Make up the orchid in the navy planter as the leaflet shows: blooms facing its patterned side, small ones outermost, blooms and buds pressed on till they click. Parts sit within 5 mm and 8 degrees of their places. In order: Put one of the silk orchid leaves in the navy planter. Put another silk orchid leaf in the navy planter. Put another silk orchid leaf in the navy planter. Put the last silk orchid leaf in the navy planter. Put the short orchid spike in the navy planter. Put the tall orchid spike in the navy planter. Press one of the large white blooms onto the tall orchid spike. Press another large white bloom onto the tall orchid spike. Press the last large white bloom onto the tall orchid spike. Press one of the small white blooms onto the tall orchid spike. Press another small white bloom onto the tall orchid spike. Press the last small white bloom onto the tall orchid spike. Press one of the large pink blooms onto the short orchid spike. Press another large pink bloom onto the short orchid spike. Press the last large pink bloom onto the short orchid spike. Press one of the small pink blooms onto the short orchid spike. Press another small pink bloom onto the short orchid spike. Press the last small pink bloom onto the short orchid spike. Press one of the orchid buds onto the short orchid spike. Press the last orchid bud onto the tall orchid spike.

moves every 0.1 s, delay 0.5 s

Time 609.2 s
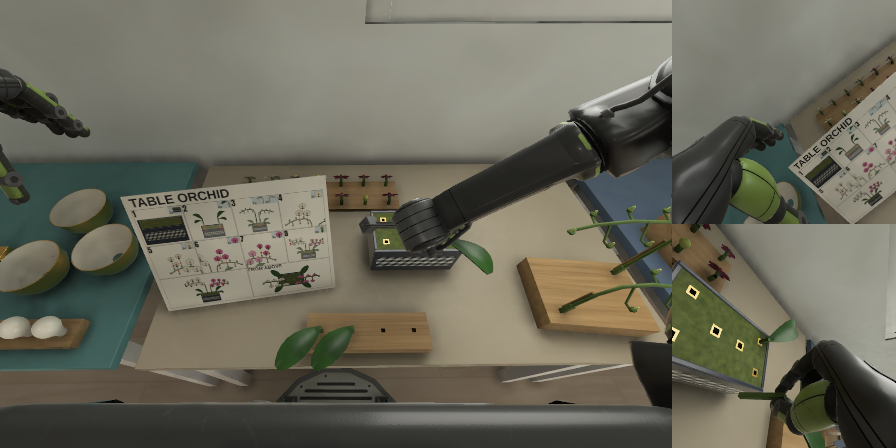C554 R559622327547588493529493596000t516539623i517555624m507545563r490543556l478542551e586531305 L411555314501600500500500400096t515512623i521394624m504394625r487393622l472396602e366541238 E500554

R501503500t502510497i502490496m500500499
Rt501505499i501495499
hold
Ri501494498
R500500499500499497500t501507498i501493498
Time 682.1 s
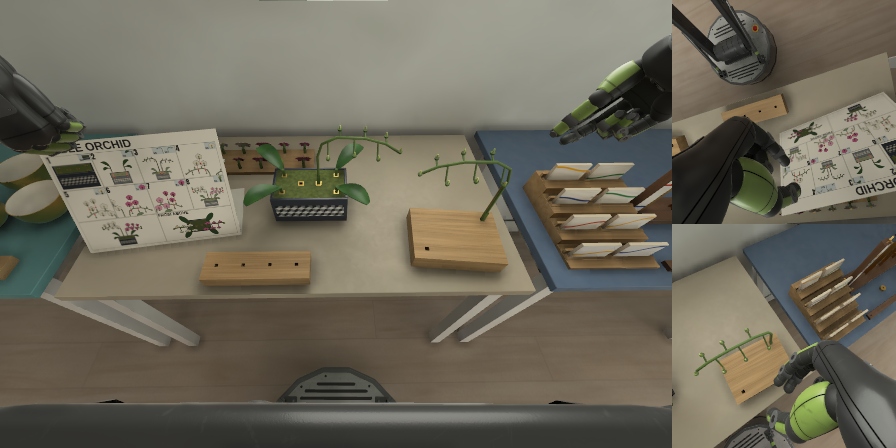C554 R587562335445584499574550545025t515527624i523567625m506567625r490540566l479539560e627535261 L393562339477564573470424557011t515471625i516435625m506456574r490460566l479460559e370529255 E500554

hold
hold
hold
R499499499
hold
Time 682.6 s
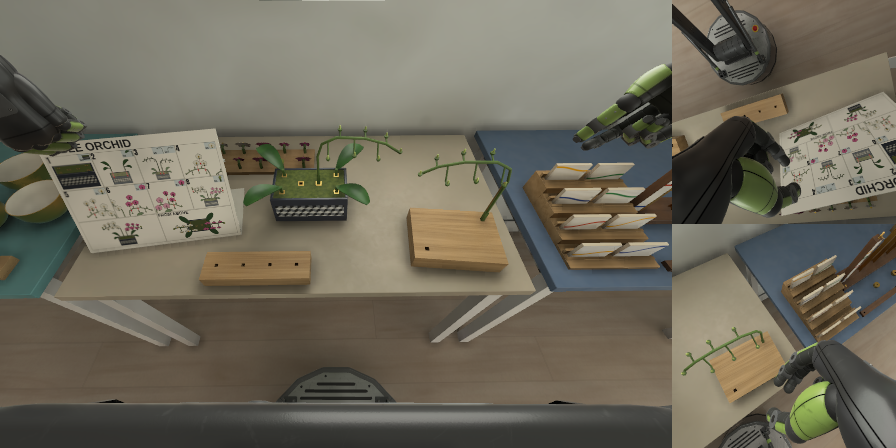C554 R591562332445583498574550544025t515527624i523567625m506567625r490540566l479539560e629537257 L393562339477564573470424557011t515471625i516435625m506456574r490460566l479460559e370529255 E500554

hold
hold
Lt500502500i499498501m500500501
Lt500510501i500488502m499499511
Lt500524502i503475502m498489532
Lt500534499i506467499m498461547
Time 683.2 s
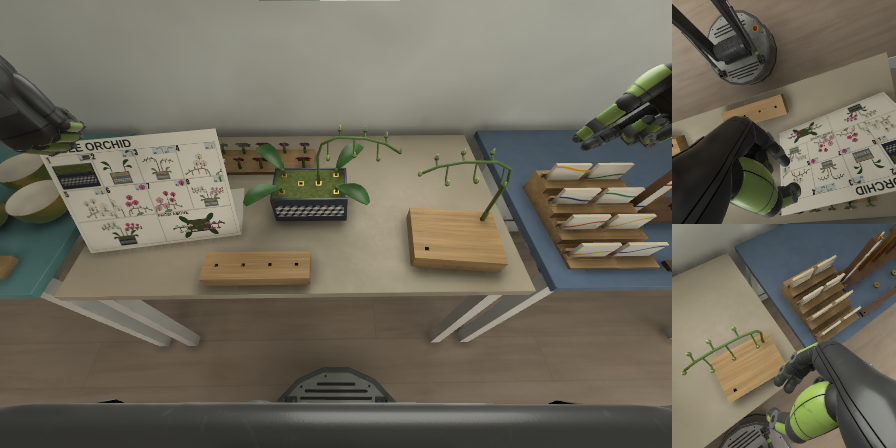C554 R591562332445583498575550544025t515527624i523567625m506567625r490540566l479539560e629537257 L393562339477564573470424557011t515471625i516435625m506456574r490460566l479460559e370529255 E500554

Lt500531497i505474497m499441538
Li506484496m502453518
Li504493498m502472503
Lm502489499
Lm500494500
B501497500
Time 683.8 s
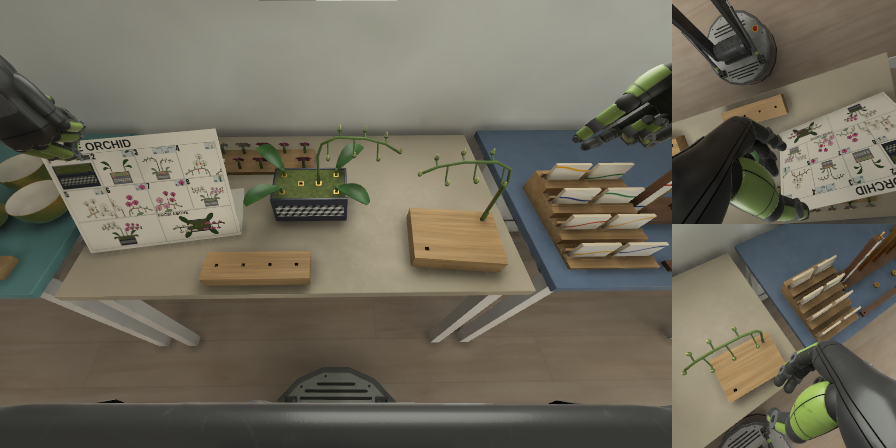C554 R591562332445583498575550544025t515527624i523567625m506567625r490540566l479539560e629537257 L393562339477564573470424557063t515498626i519405627m504435616r490460566l479460559e370529255 E500554

B505489500
B511477501
B516465502
B521455502
B524448502
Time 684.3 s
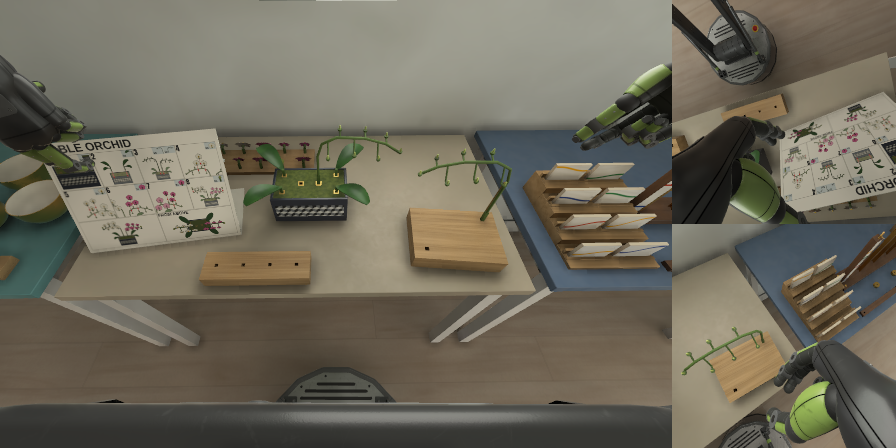C554 R591562332445583498575550544025t515527624i523567625m506567625r490540566l479539560e629537257 L393562339477564573470424557096t515512623i524394624m506394625r490460566l479460559e370529255 E500554

B526444502
B527442502
B526444502
B524448503
B521455502
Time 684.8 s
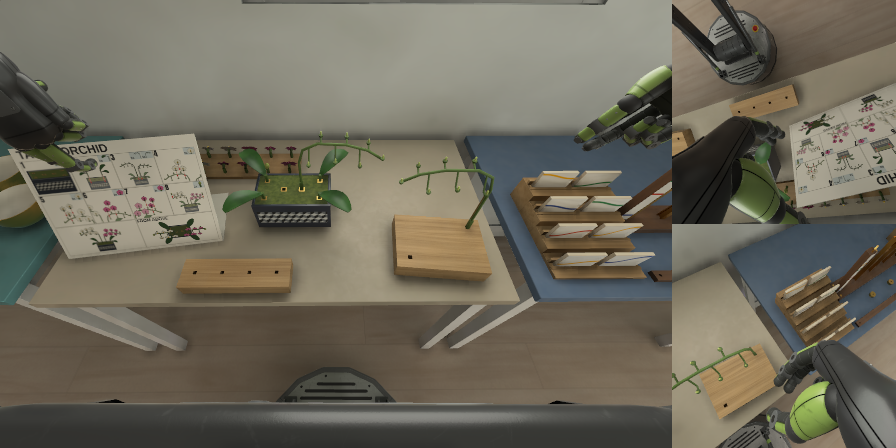C554 R592562332445584498575550544025t515527624i523567625m506567625r490540566l479539560e628537256 L394562340478564574470424557096t515512623i524394624m506393625r490460566l479460559e369529255 E500554

B517463502
B512474501
B506486501
hold
hold
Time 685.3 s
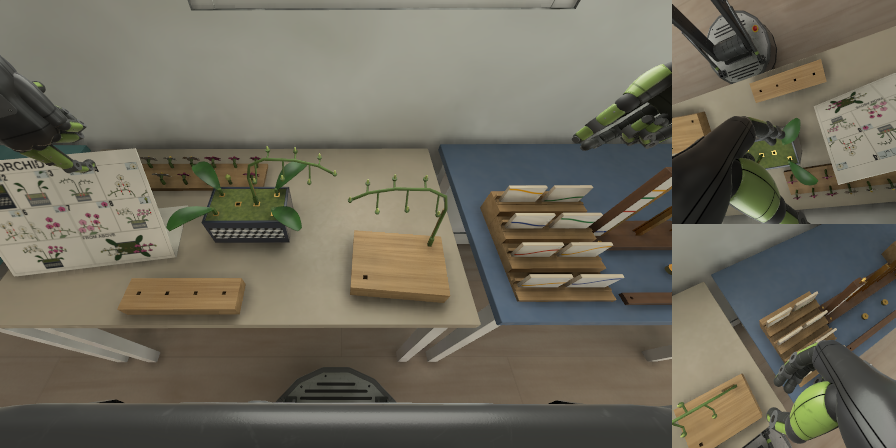C554 R590562332445583498574550544025t515527624i523567625m506567625r490540566l479539560e626537255 L393562339477564573470424557096t515512623i524394624m506393625r490460566l479460559e367529253 E500554

hold
hold
hold
hold
hold
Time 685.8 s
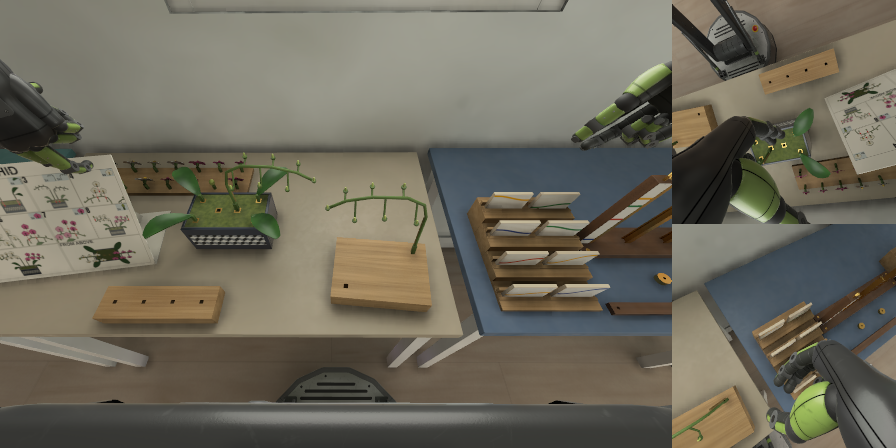C554 R590562332445583498574550544025t515527624i523567625m506567625r490540566l479539560e628537256 L392562339477564573470424557096t515512623i524394624m506393625r490460566l479460559e369530254 E500554

hold
hold
hold
hold
L510500499t500484501i500516501m500512500
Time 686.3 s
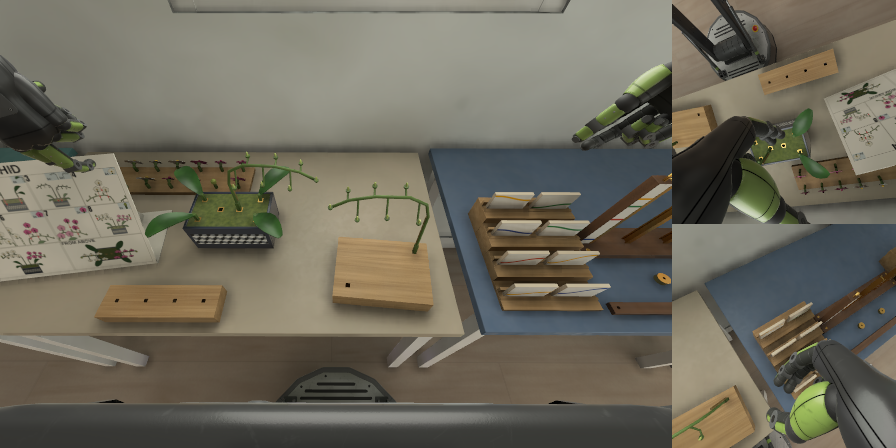C554 R591562332445583498574550544025t515527624i523567625m506567625r490540566l479539560e629537257 L393562339477564573470424557096t515512623i524394624m506393625r490460566l479460559e370529255 E500554

L521501499499502500500
L535502499497510500500i500514500m500512500
L543503499495518500500t500489500i500512500m500512500
L543504499492526501500t500487500i500513500m500512500
L538504500490531501500t500486500i500513500m500512500e513486521
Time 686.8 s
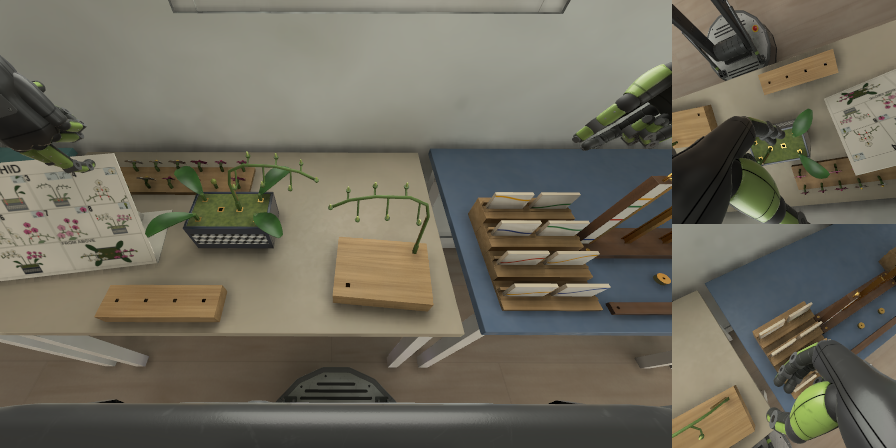C554 R591562332445583498575550544025t515527624i523567625m506567625r490540566l479539560e629537257 L393562339477564573470424557096t515512623i524395624m506394625r490460566l479460559e370529255 E500554

L534504500490533502500t500489500i500512500m500512500e515486522
L533504500491534503500t500491500i500512500m500512500e517487523
L534505501492534505500t500491500i500505500m500512500
L535505501492533506500t500493500i500505500m500507500
L535505501493533507500t501498499m500502499
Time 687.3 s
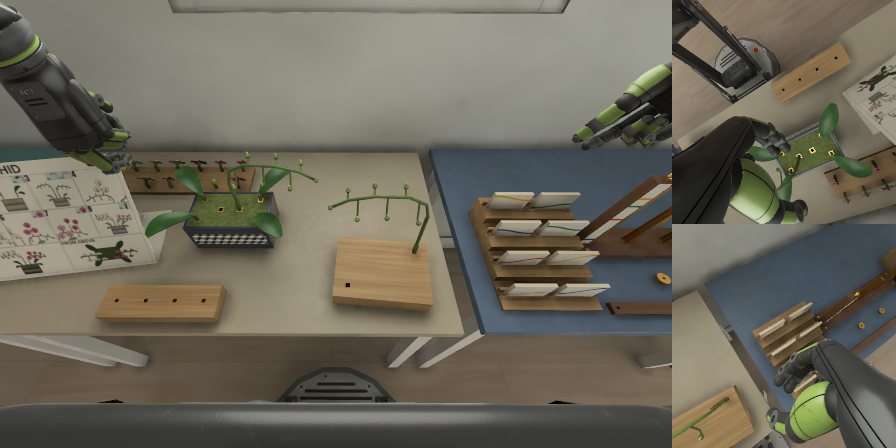C554 R591562332445583498575550544025t515527624i523567625m506567625r490540566l479539560e629537257 L414564339498571571490430570056t515488624i524420625m506415625r490460566l479460559e374524262 E500554

L536505502494534508500t500498500m500503500
L536505502495534508500t500497499
L536506501496533509500t500498500e531490525
L536506501497533509500t500497499i500502499m500501499e533490523
L537506500498533510500t500502501i499500500m501500500
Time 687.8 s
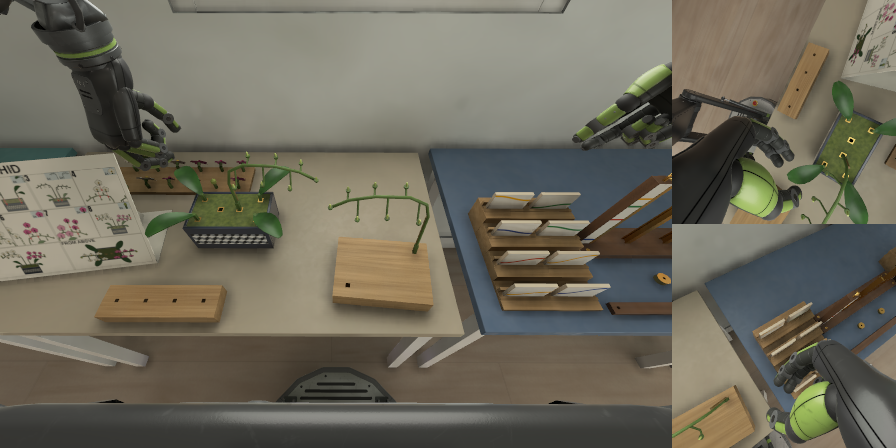C554 R591562332445583498575550544025t515527624i523567625m506567625r490540566l479539560e629537257 L434568339530583548542444571028t515474624i524432625m506431625r490460566l479460559e384518275 E500554

L537506500500533510500t500501500i500499500m501500500
L537506501502533510500t500501501
L536507500503533509500m500501500
L536506499503533509500
L537507499504533509500e531495510
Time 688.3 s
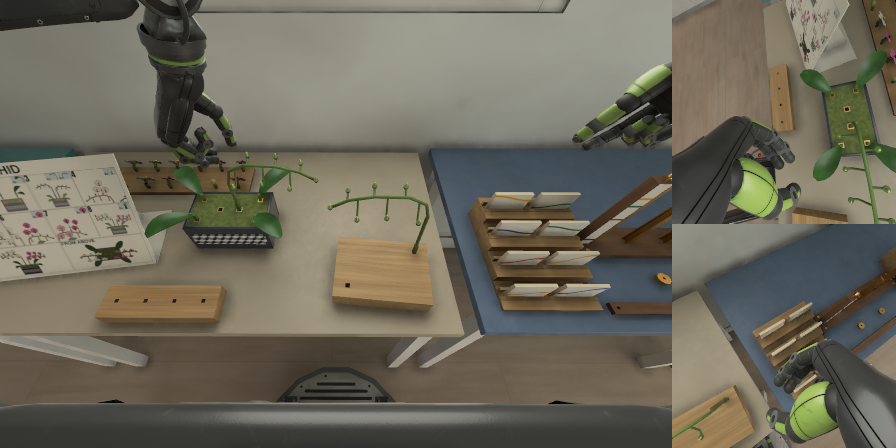C554 R591562332445583498575550544025t515527624i523567625m506567625r490540566l479539560e629537257 L454572340536591519585459535023t515472624i524435625m506433625r490460566l479460559e400513289 E500554

L537507499506533508500e529495508
L537507499507533507500e525497507
L537508499508533506500e522500506
L536508498508533505500e520501505
L535508497509533504500e517502504
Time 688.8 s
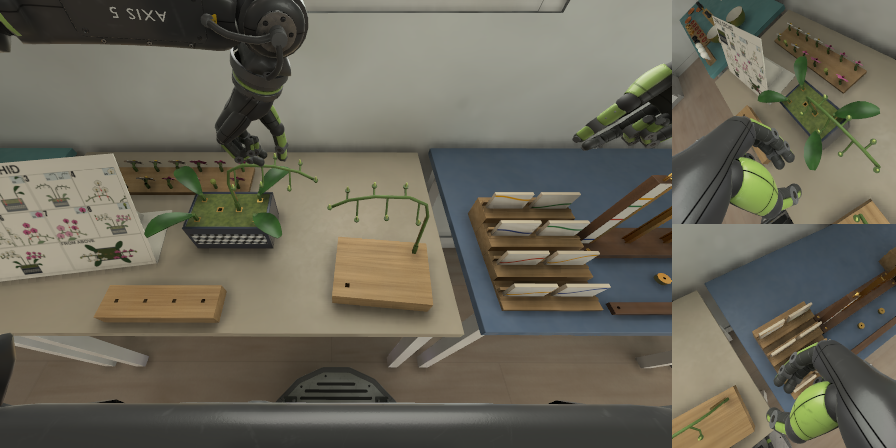C554 R591562332445583498575550544025t515527624i523567625m506567625r490540566l479539560e629537257 L472575339526596504595475482024t515473625i524433625m507434625r490460566l479460559e417511298 E500554

L535508498510533503500e513503504
L536510498510533501500e511505505
L536510498510533500500
L537511498510533499500
L540515498508527499500
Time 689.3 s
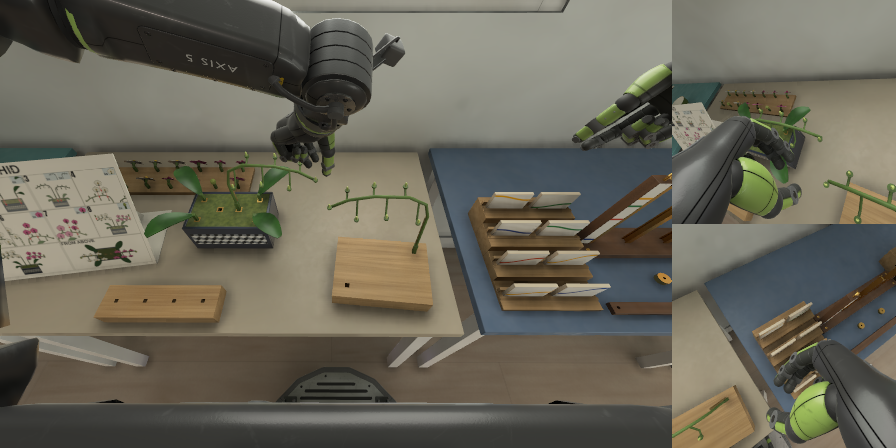C554 R590562332445583498574550544025t515527624i523567625m506567625r490540566l479539560e629537257 L492580339514599504569493428024t515473625i524433625m507434625r490460566l479460559e430510302 E500554

L543518499506520498500
L534518500504511498500
L520515501
L507509501
L500502500
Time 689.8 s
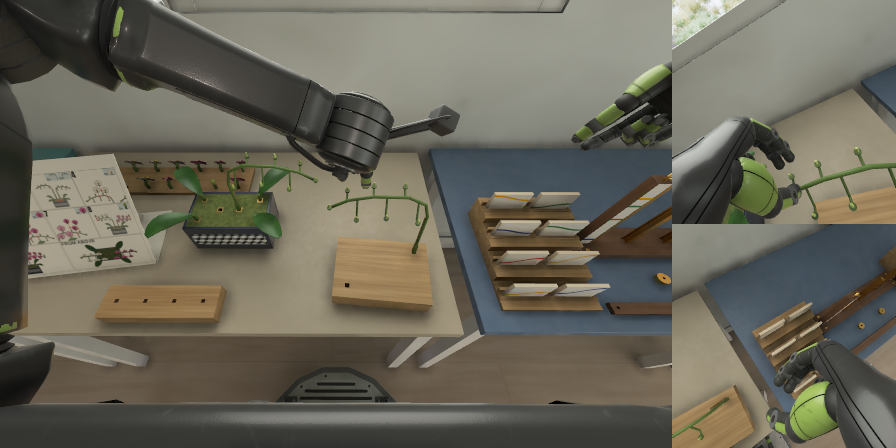C554 R590562332445583498574550544025t515527624i523567625m506567625r490540566l479539560e629537257 L514587339517598514509512401024t515473625i524433625m507434625r490460566l479460559e436513305 E500554

L498499499
hold
hold
hold
L500504500500501499500
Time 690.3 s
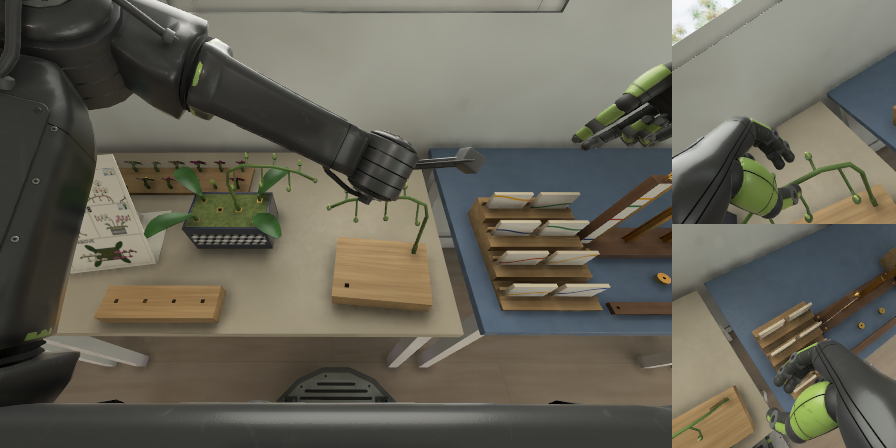C554 R590562332445583498574550544025t515527624i523567625m506567625r490540566l479539560e628537257 L527595340520597515495517402024t515473625i524433625m507434625r490460566l479460559e445520308 E500554

L500510500
L501514501501500499500
L502515501501500499500
R499499499 L502515501
L502515501
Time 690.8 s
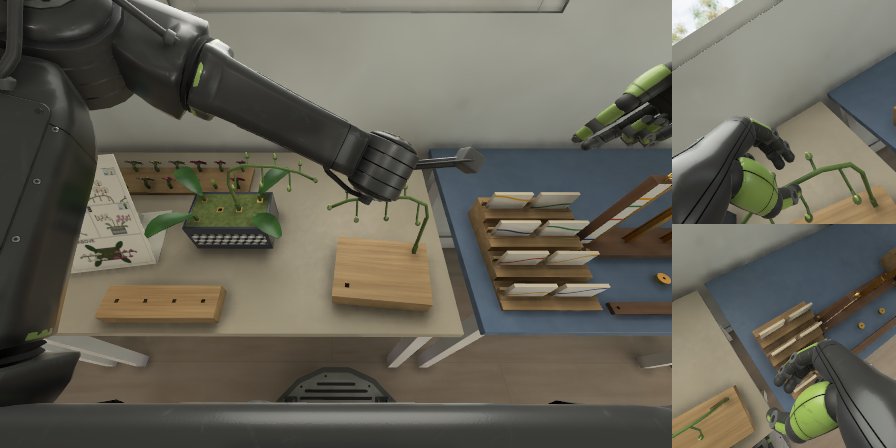C554 R590562332445583498574550544025t515527624i523567625m506567625r490540566l479539560e628537257 L527595340520597515495517402024t515473625i524433625m507434625r490460566l479460559e446520308 E500554

L502512501
L502510501
L500505500
L499501499
hold
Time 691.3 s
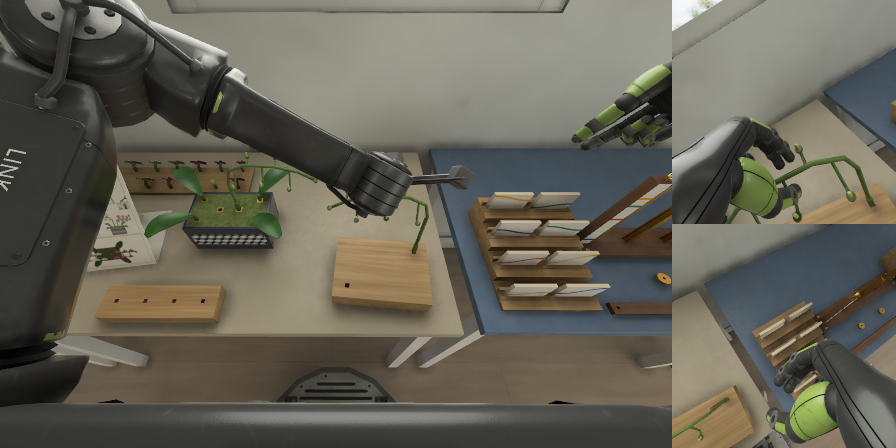C554 R590562332445583498574550544025t515527624i523567625m506567625r490540566l479539560e629537257 L529603341521596516494517402024t515473625i524433625m507434625r490460566l479460559e447526310 E500554

Lt500494500i500505500m500505500
hold
Lt500494500i500505500m500505500
Lt500494500i500505500m500505500
Lt500495500i500505500m500505500
Lt500495500i500505500m500505500
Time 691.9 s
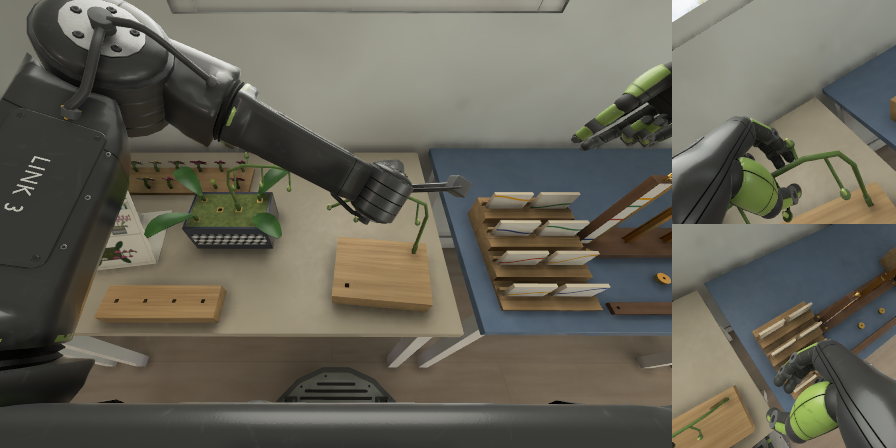C554 R590562332445583498574550544025t515527624i523567625m506567625r490540566l479539560e628537257 L530607341521596516495518402024t515473625i524433625m507434625r490460566l479460559e449529311 E500554

Lt500495500i500505500m500505500
Lt500494500i500505500m500505500
Li500506500m500505500
Lt500496498i499502499m500501499
Lt500492497i499504498m499503498r500500498l500500499
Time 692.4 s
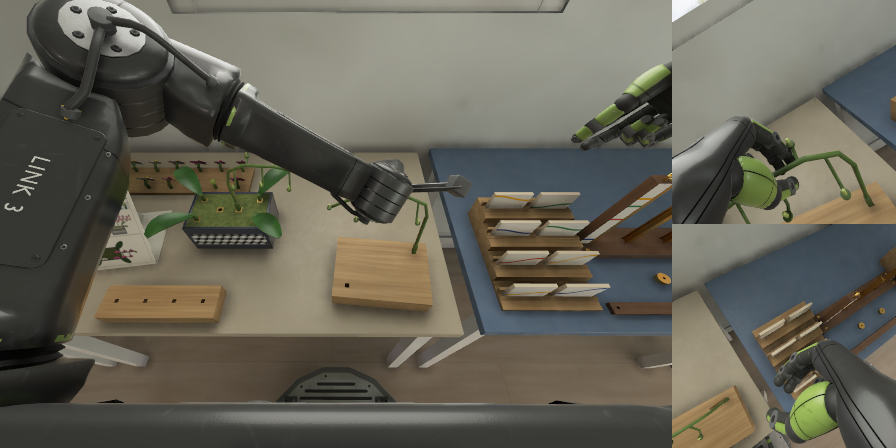C554 R590562332445583498574550544025t515527624i523567625m506567625r490540566l479539560e628537257 L529607341521596516495518402008t515464625i524441626m507442625r490460566l479460559e449529311 E500554

Lt501488496i499505498m499505498r500500497l500500497
Lt501490498i499504499m499505499
L499495499t500495499i499502500m500502500r500500497
L499491499m500502499r500500497l500500498
L498486499l500500498
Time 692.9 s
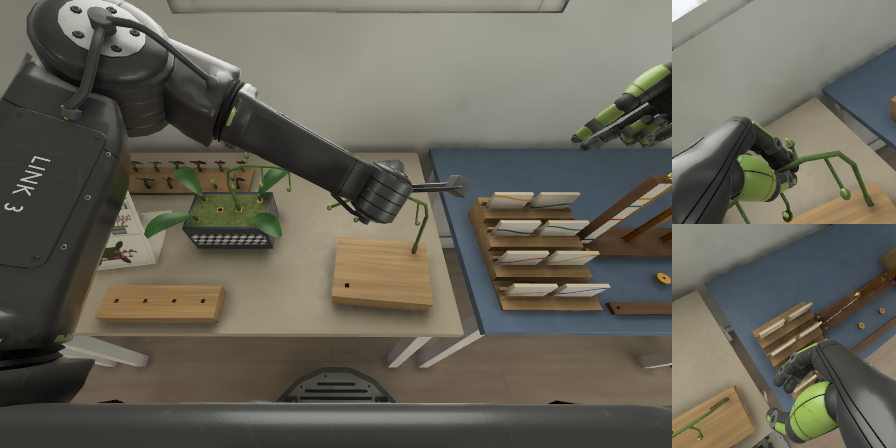C554 R590562332445583498574550544025t515527624i523567625m506567625r490540566l479539560e628537257 L530607341521596516494518402000t515458624i524447625m507447625r490460566l479460559e449529311 E500554

L498484499i500504499r500499498l500499498
L498483499t501494498
L499483499t501492497i499504498m500503498r500499498l500499498e500488496
L499483499t501491497i499504498m500504498
L499484499t501490497i498505498r500499498l500499498
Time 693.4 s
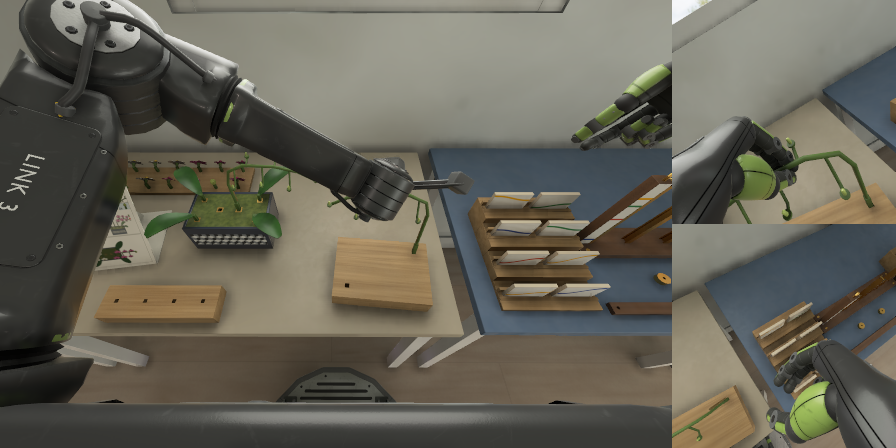C554 R590562332445583498574550544025t515527624i523567625m506567625r490540566l479539560e628537257 L530605341521596516495517402000t515456625i523447626m506448626r490460562l479460556e449528311 E500554

L498486499t501489496m500505498r499499498l500499498
L498488499t501489496
Lr499499498
hold
Lr500499499
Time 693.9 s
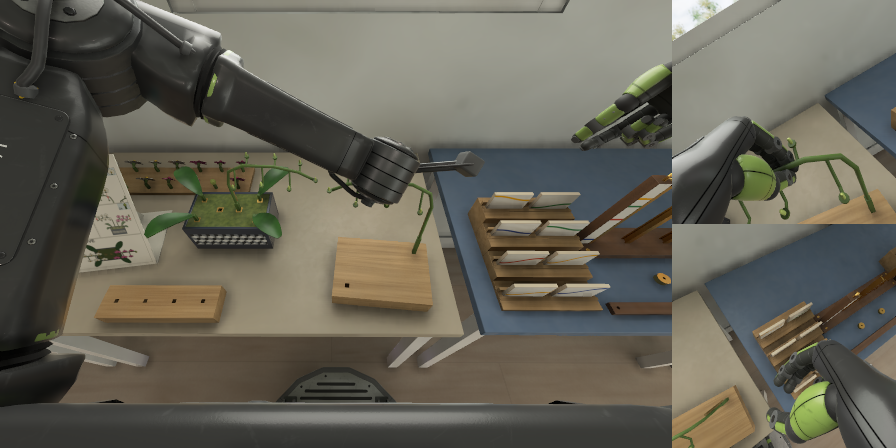C554 R590562332445583498574550544025t515527624i523567625m506567625r490540566l479539560e629537257 L529596341521596516495518402000t515456624i524448625m506448625r490459559l478459553e447522309 E500554

hold
hold
hold
hold
L498498498
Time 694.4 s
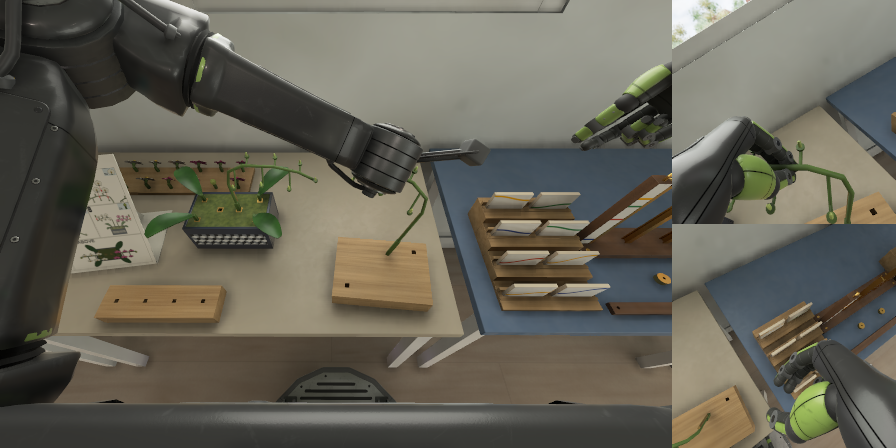C554 R590562332445583498574550544025t515527624i523567625m506567625r490540566l479539560e629537257 L529593341522596516495517402000t515455624i523447626m507448625r489458556l478458551e446520308 E500554

hold
hold
L499499499
hold
L497498500
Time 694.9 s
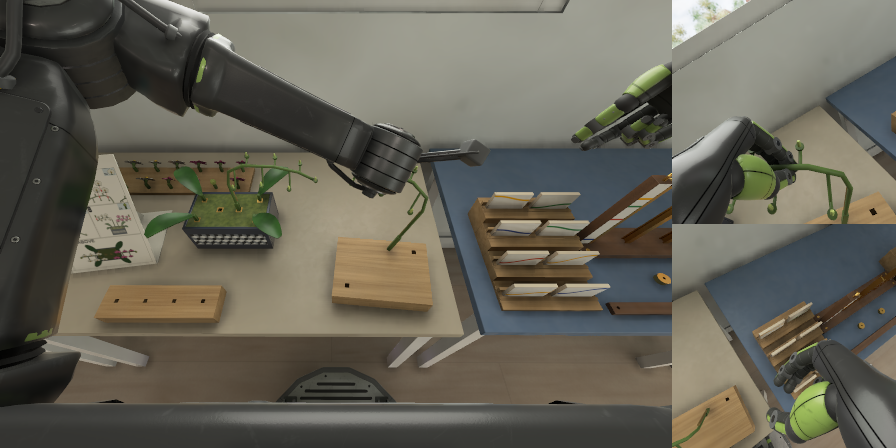C554 R590562332445583498574550544025t515527624i523567625m506567625r490540566l479539560e629537257 L529593341521596516495517402000t515455624i523447626m507448625r490457556l478458551e446520308 E500554

L494497500
L489494501
L483492502
L475489503500499500500
L467488504500498499500
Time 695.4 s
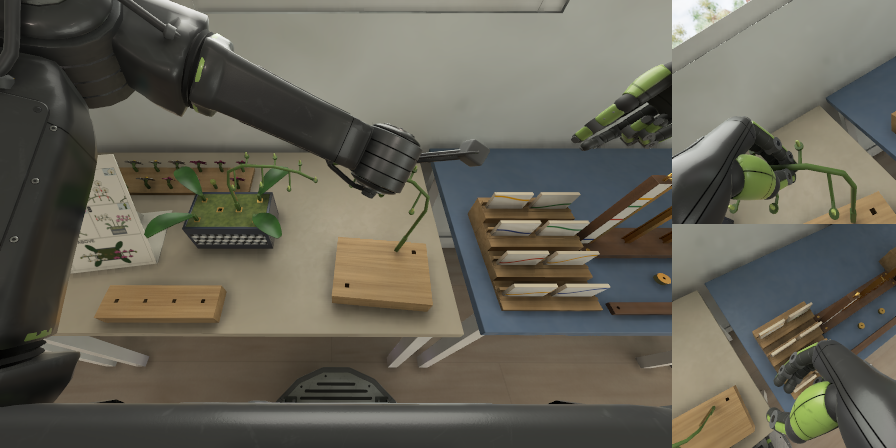C554 R590562332445583498574550544025t515527624i523567625m506567625r490540566l479539560e629537257 L529593341522596516495517402000t515455624i523447626m507448625r490457556l478458551e446520308 E500554

L462487505499497498500
L459487506499496498500
L458487507499495498500e463493487
L457488507499495498500e463495485
L457489507499495498500e462497484
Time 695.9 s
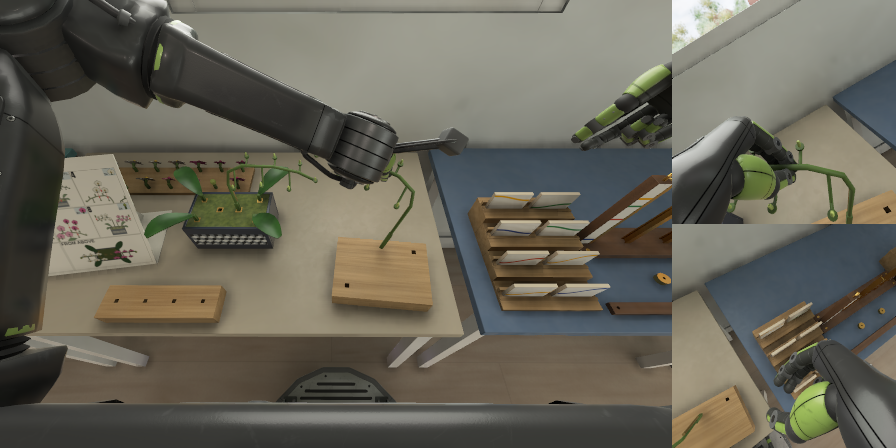C554 R590562332445583498574550544025t515527624i523567625m506567625r490540566l479539560e628537257 L522590343521596516495517402000t515455624i523447626m507448625r490457556l478458551e439518307 E500554

L457490507499495498500e463499483
L457490507500495497500
L457491506500495497500
L457491506499495498500
L456492507499494498500
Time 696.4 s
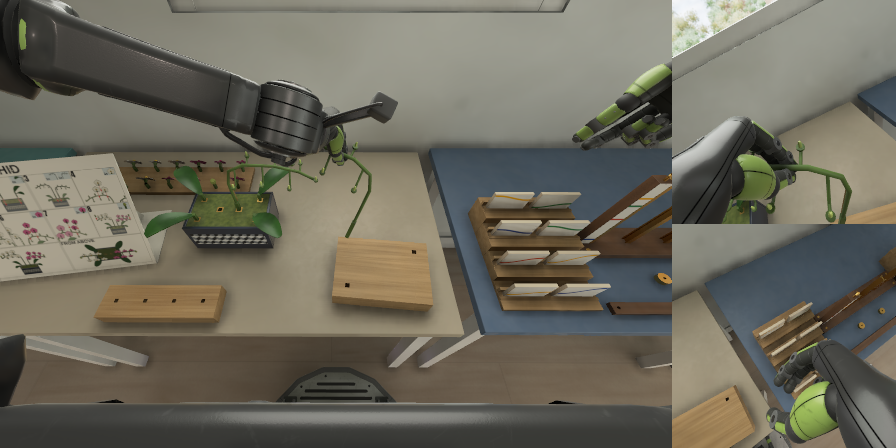C554 R590562332445583498574550544025t515527624i523567625m506567625r490540566l479539560e629537257 L499583347524596516504516401000t515455624i523447626m507448625r490457556l478458551e419514301 E500554

L456492507500494498500e471506477
L457492507500495498500e472506476
L457493507500495497500e474508476
L457494507500495497500
L456495507499495498500
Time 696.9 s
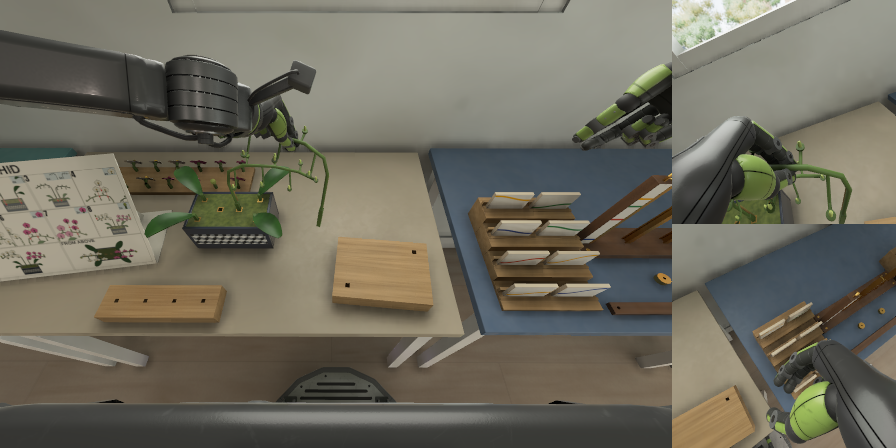C554 R591562332445583498574550544025t515527624i523567625m506567625r490540566l479539560e629537257 L476578351527595517514514402000t515455624i523447626m507448625r490457556l478458551e399516291 E500554

L456495507500495498500
L456495507500495498500e480520480
L456496507500494497500
L456497507500494497500
L457498507500495498500
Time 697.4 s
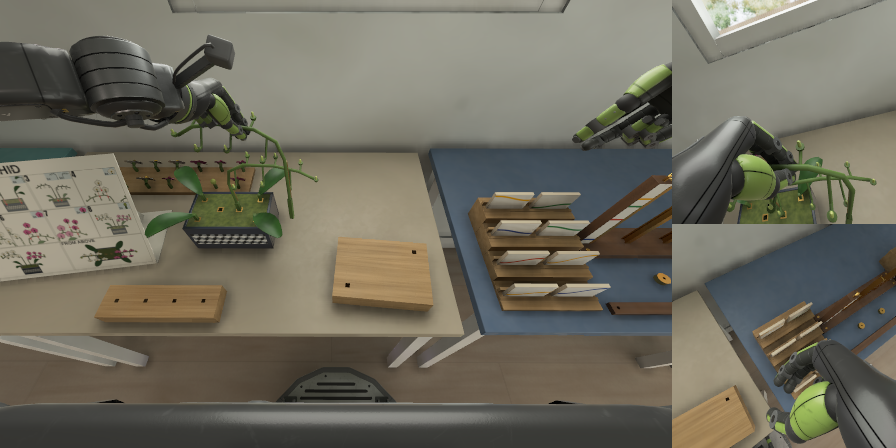C554 R591562332445583498574550544025t515527624i523567625m506567625r490540566l479539560e629537257 L453575356530593520524513404000t515455624i523447626m507448625r490457556l478458551e384520278 E500554

L457498507500495498500
L457499507500495498500
L458501507501496498500
L460503506501497499500
L465506505500498499500e497504493
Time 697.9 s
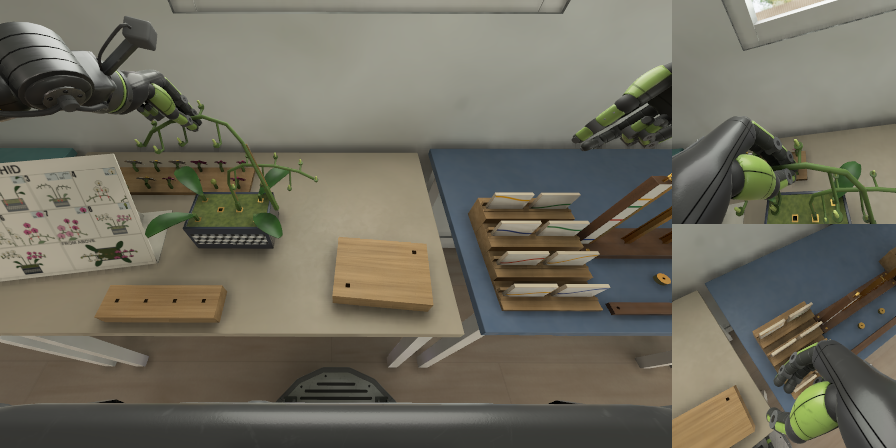C554 R591562332445583498574550544025t515527624i523567625m506567625r490540566l479539560e629537257 L430574360532592522534511407000t515455624i523447626m507448625r490457556l478458551e375530267 E500554

L473509504t500493497i499504498m499504498
L482508503
L491507500
L497505499t500495499i500503499m500502499r500500501
Lr500501502l501501501
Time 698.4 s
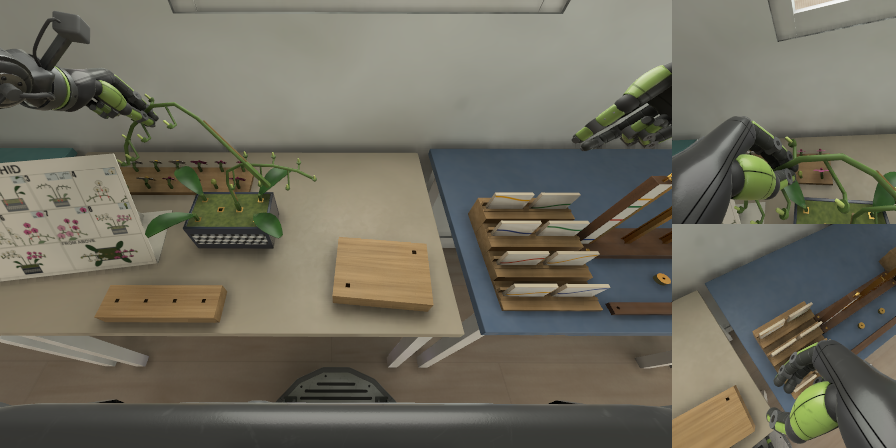C554 R591562332445583498575550544025t515527624i523567625m506567625r490540566l479539560e629537257 L408575364534591525541510409000t515455624i523447626m507448625r490457556l478458551e370536259 E500554

Ll501501502
Lm500503499
Lr500500501
Lt500494498m500503498
hold
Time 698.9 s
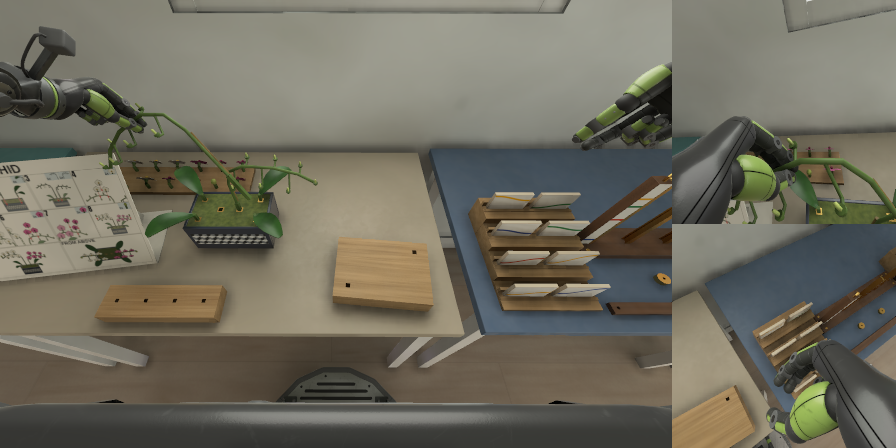C554 R591562332445583498575550544025t515527624i523567625m506567625r490540566l479539560e629537257 L401579366534591525541509409000t515456624i524448625m506448625r490457557l478458551e370537258 E500554

L501498499
Lr500500499
L501498499t500493498l500500499
Lm499504498r500499499
Lt501493497
Li498504499r500499499
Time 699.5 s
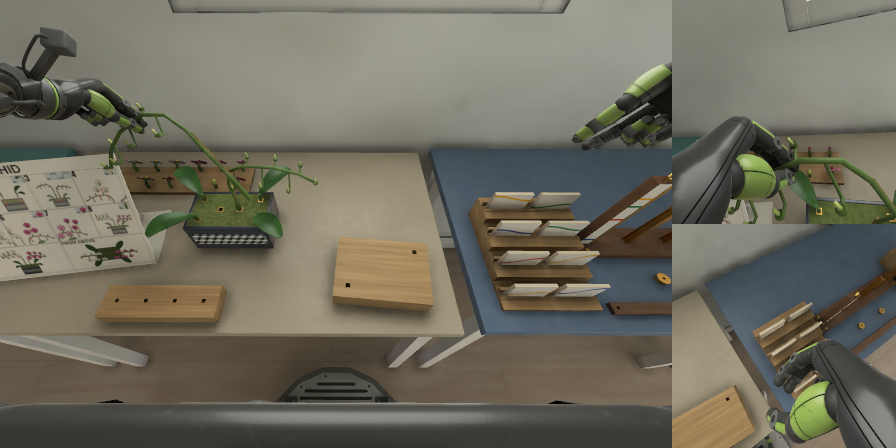C554 R591562332445583498575550544025t515527624i523567625m506567625r490540566l479539560e629537257 L401579366534591525541509409000t515456625i524448625m507448625r490458559l478459553e370537258 E500554

L503496498t501493497
L507493497m500504498l500499499
L509490496t501492497r500500499
L510490495i499505498m500504498
L510489495
L510489496t501491497
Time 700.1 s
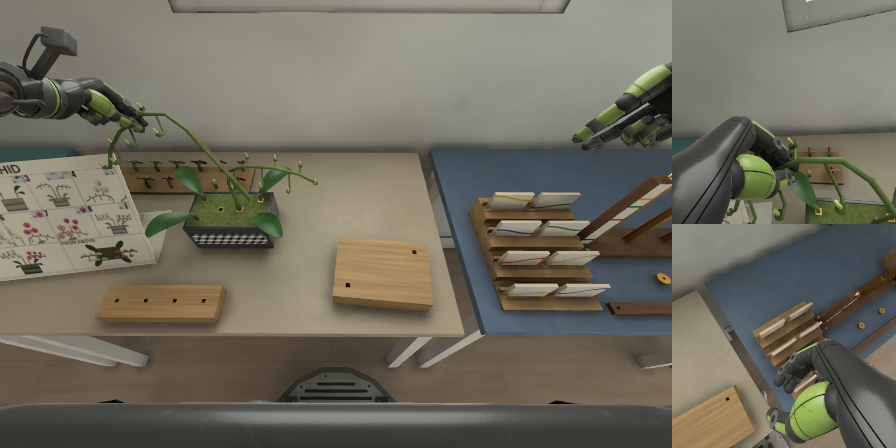C554 R591562332445583498575550544025t515527624i523567625m506567625r490540566l479539560e629537257 L402579366534591525541509409000t515455624i524447626m506448625r490457558l478459552e370537258 E500554

L509491496
L507492497r500499499
L504495498
hold
hold
